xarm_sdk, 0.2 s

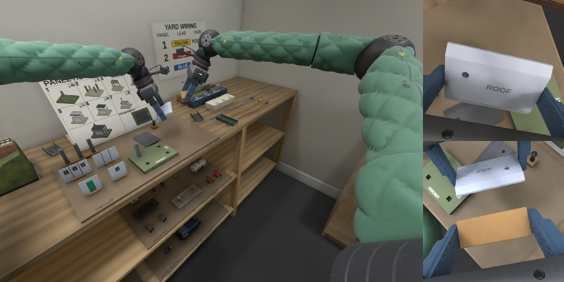R 823 -312 206, 13 48 -87, 96 -27 0, 79. L 850 -219 145, -11 -36 -93, -96 28 0, 105. Camera 141 -48 481, 72 -40 -57, -49 -87 0
right.set_servo_cartesian([823.0, -311.9, 206.0, -179.9, -29.9, 74.1])
right.set_gripper_position(611)
left.set_servo_cartesian([850.5, -219.3, 145.4, 179.8, -22.1, -106.0])
left.set_gripper_position(813)

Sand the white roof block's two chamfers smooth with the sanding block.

right.set_servo_cartesian([822.2, -312.5, 206.5, -179.9, -30.0, 74.1])
right.set_gripper_position(536)
left.set_servo_cartesian([849.6, -220.2, 146.1, 179.9, -22.1, -106.0])
left.set_gripper_position(736)
